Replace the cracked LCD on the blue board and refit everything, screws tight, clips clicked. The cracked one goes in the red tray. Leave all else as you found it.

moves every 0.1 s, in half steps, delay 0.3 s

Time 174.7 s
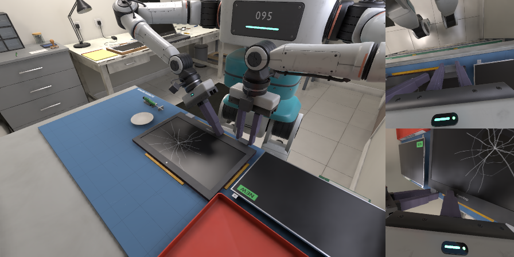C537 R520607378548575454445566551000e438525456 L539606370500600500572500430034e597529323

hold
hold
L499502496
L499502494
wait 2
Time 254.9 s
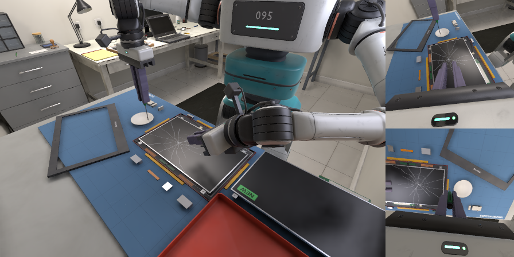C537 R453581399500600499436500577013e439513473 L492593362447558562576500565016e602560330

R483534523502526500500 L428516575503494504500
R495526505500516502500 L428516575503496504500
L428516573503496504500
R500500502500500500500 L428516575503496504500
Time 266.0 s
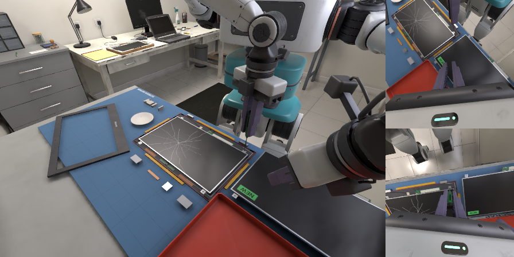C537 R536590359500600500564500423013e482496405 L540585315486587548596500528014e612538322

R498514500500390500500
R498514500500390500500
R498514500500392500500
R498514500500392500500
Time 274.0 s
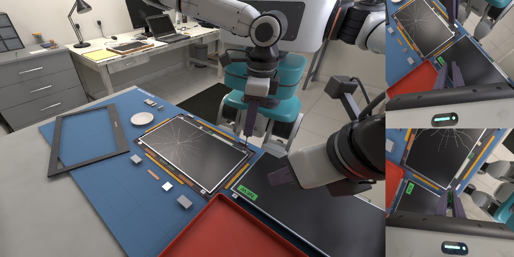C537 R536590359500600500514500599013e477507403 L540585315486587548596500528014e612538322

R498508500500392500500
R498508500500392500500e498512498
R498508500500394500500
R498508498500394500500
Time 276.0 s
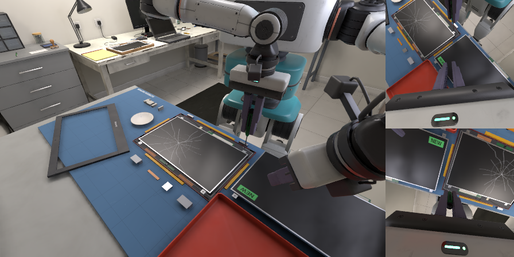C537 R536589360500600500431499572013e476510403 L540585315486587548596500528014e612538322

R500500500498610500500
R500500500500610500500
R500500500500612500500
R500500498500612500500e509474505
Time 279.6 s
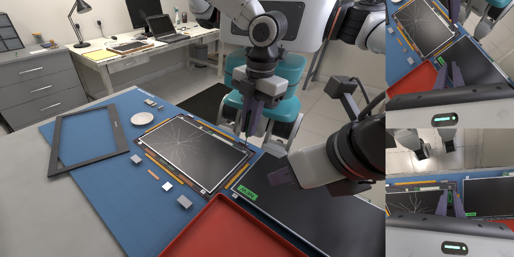C537 R536590359499600500571501430013e486492405 L540585315486587548596500528014e612538322

R500506500502390500500
R500506500500390500500
R498506500500388500500
R498506500500388500500e488524498
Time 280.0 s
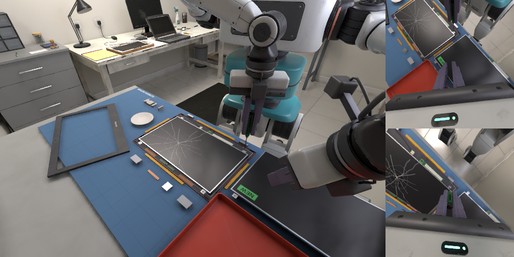C537 R536590359500600500600500505013e481498404 L540585315486587548596500528014e612538322

R498506500502388500500
R498506500502388500500
R498506500500388500500
R498506500500390500500
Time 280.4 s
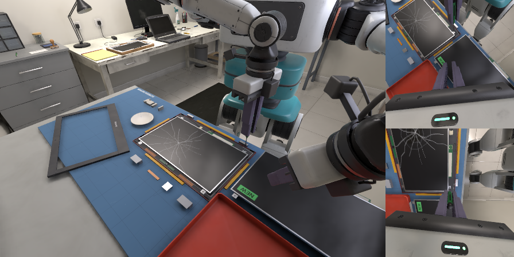C537 R536590359500600500564500577013e478503404 L540585315486587548596500528014e612538322

R498506500500390500500e495518497
R500506500500388500500
R500506500500388500500
R500506500500388500500
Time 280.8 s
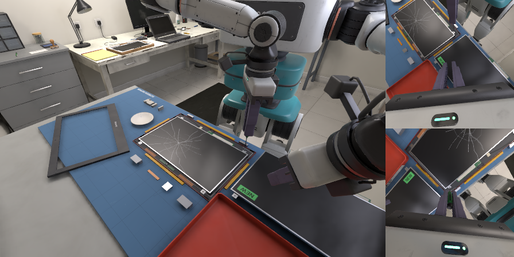C537 R536590360500600500476500597013e477508403 L540585315486587548596500528014e612538322

R498506500500388500500
R498506500500388500500
R500506500500390500500e498512498
R500506500500390500500
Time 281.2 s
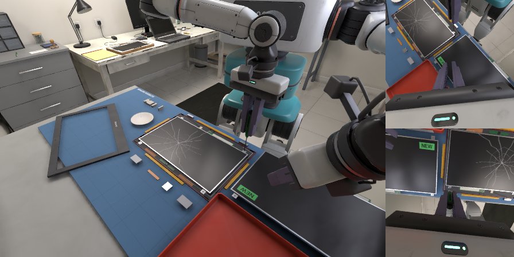C537 R536590360500600500417500556013e475512403 L540585315486587548596500528014e612538322

R500506500500388500500
R500504500500396500500
R500498500500434500500
R500492500500484500500
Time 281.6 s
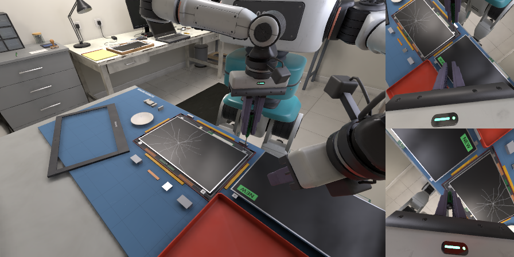C537 R536590360500600500403500478013e475514402 L540585315486587548596500528014e612538322

R500492500500542500500
R500496500500586500500
R500498498500606500500e504482501
R500500498500610500500
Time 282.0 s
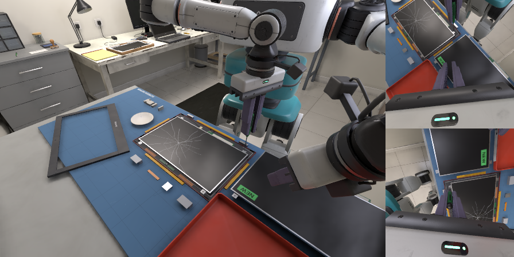C537 R536589360500600500407500464013e475514402 L540585315486587548596500528014e612538322

R500500500500612500500
R500500500500612500500
R500500500500610500500
R500500500500610498500e505478503
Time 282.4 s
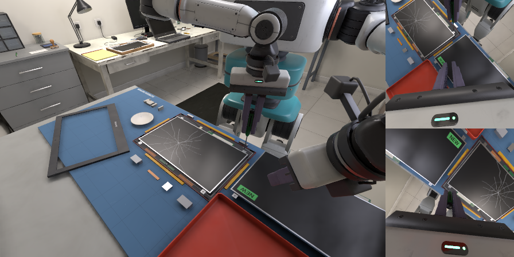C537 R536589359499600500410499543013e476511403 L540585315486587548596500528014e612538322

R500500500500612500500
R500500502500612500500
R500500500500610500500
R500500500500610500500
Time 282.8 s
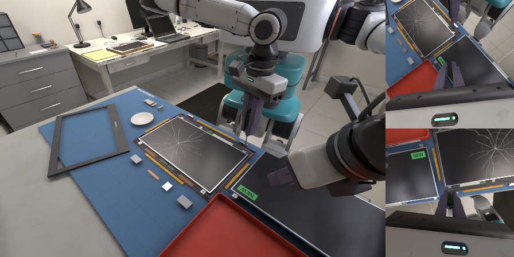C537 R536589359500600500472500596013e477507403 L540585315486587548596500528014e612538322

R500498500498612500500
R500500500498612500500e511474505
R500500500500610500500
R500500500500610500500
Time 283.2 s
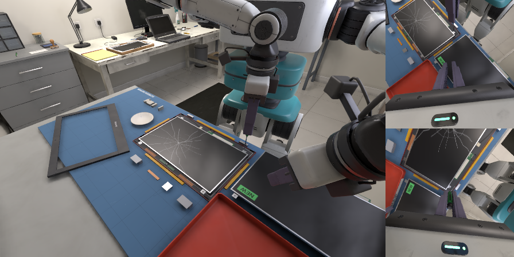C537 R536589359500600500553500585013e478503404 L540585315486587548596500528014e612538322

R500500500500610500500
R500500500500610500500e515470506
R500500500500612500500
R500498500500612500500
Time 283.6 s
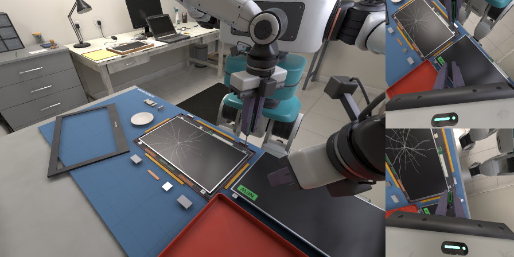C537 R536589360500600500598500518013e481498404 L540585315486587548596500528014e612538322

R500500500500610500500
R500500500500610500500
R500500500500610500500
R500500500500610500500e532464510
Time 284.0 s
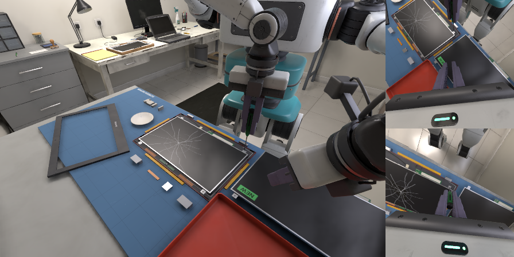C537 R536589359500600500579500439013e485492406 L540585315486587548596500528014e612538322

R500500500500612500500
R500498500500612500500
R500500500500610500500
R500500500500602500500
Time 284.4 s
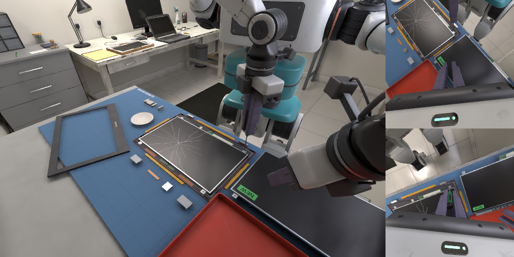C537 R536589359500600500508500400013e491484407 L540585315486587548596500528014e612538322

R500500500500564500500
hold
R500500500500504500500
hold
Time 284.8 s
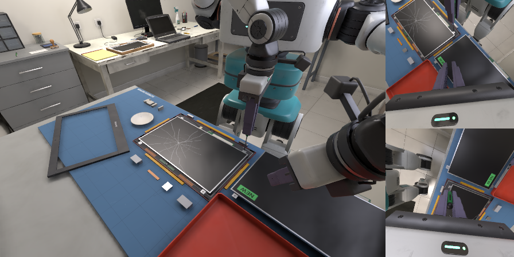C537 R536589359500600500443500418013e498479409 L540585315486587548596500528014e612538322

hold
R500506500
R500514500500492500500
R500512502500452500500
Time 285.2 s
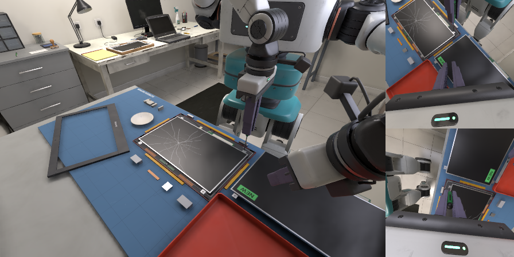C537 R536589359500600500441500419013e499479409 L540585315486587548596500528014e612538322

R500506502500412500500
R500506500502392500500
R500506500502388500500
R498506500500388500500
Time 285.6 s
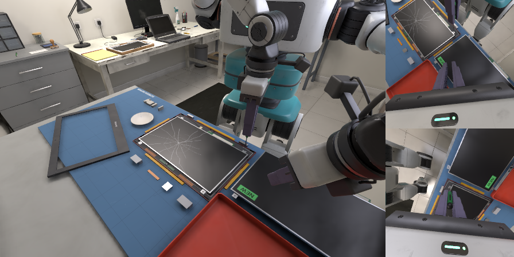C537 R536590359500600499471499404013e495482408 L540585315486587548596500528014e612538322

R498506502500388498500
R498506500502388500500
R500506500502388500500
R500506502500388500500
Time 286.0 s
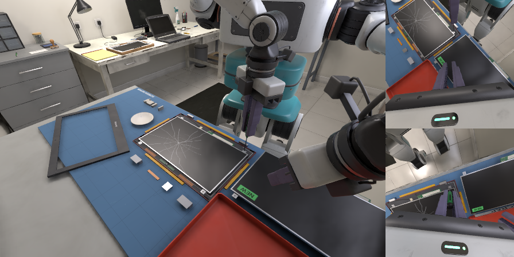C537 R536590359500600500551500414013e488489406 L540585315486587548596500528014e612538322

R500506502500388500500
R498506500502388500500
R498506500502388500500
R498506500500388498500
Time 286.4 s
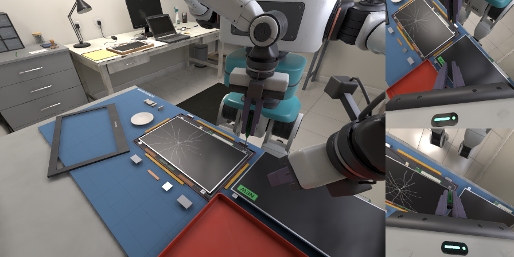C537 R536590359499600499598501480013e483495405 L540585315486587548596500528014e612538322

R498506502500388500500
R500506500500388500500e491524495
R500506500502388500500
R500506500502388500500
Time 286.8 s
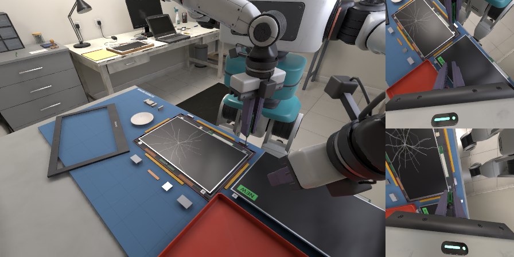C537 R536590359500600499580500559013e479502404 L540585315486587548596500528014e612538322

R498506500500388500500
R498506500500388500500
R498506500500390500500e492518499
R498506500500388500500
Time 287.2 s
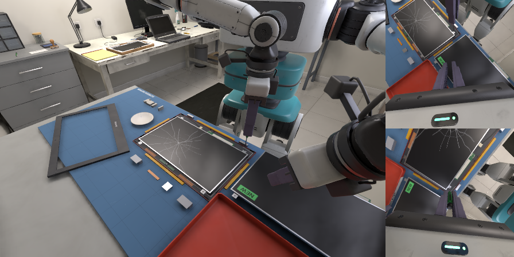C537 R536590359500600500510500600013e477506403 L540585315486587548596500528014e612538322

R500506500500388500500
R500506500500388502500
R500508500500388502500
R498508500500388500500
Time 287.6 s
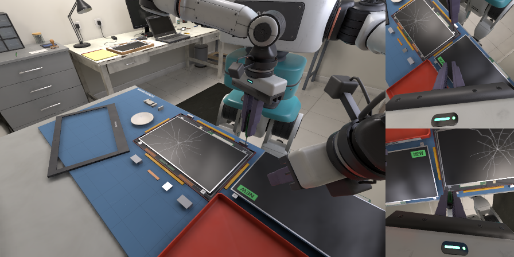C537 R536590360500600500433500575013e476510403 L540585315486587548596500528014e612538322

R498508500500388500500e498514498
R498508500500388500500e500510498
R500506500500396500500
R500500500500434500500
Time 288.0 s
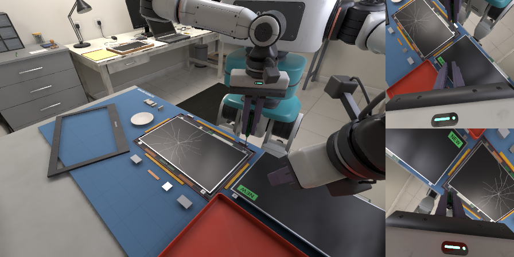C537 R536590360500600500400500501013e475513403 L540585315486587548596500528014e612538322

R500494500500484500500
R500492500500542500500
R500496500500588500500
R500500500500606500500
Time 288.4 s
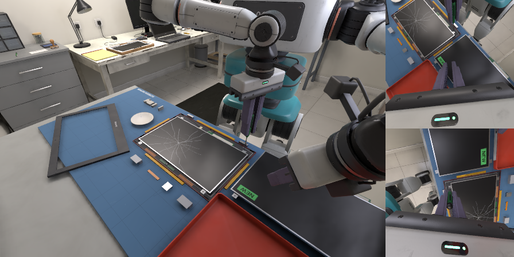C537 R536590360500600500411500455013e475514402 L540585315486587548596500528014e612538322

R500500500500610500500
R500498500500610500500e506480501
R500500500500610500500
R500500500500612498500
